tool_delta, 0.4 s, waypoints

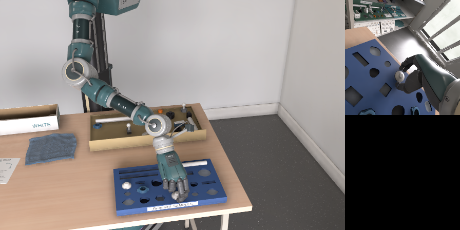R 13 821 951, 0 100 0, 43 0 -90, 38, tips 15 21 124, 24 73 125, 6 75 126, -10 43 56, -22 41 51. Base. Camera 1600, 0 49 87, 100 0 0

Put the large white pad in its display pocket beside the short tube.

R502490476500500498511t500494500i500506500m500505500r500499504l500499503 B500500500
